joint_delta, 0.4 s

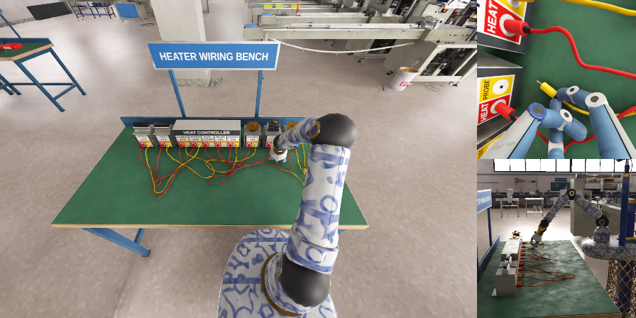R joints 18 44 18 101 -68 19 -109, 646 -77 13, 45 -16 -88, -85 24 -47, 15, tips 0 28 102, 10 3 144, -8 3 143. Torso joints 540. Base. Head 0 49. Camera 18 151 712, 66 0 -75, 0 -100 0

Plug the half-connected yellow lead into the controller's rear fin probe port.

R504493507503507506492485t500499498i495502499m507500497 B500500500
